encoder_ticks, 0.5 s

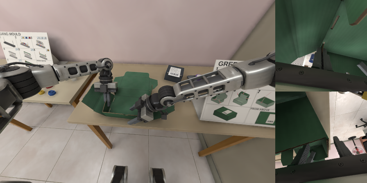R joints 95 27 -123 114 -98 19 -1, 350 46 46, 1 67 -74, -100 1 0, 66. L joints 79 33 -93 75 -75 101 -136, 416 184 43, -52 -1 -86, 0 -100 1, 2. Torso joints 379. Base. Head 3 46. Camera 120 4 453, 70 4 -72, 5 -100 0
3128,2353,654,3349,931,2261,2032,66,2942,2420,990,2904,1191,3200,495,2,379,0,0,2048,2081,2569

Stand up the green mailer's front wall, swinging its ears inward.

3130,2353,651,3350,930,2258,2034,0,2937,2426,985,2920,1177,3183,507,0,378,0,0,2048,2082,2568
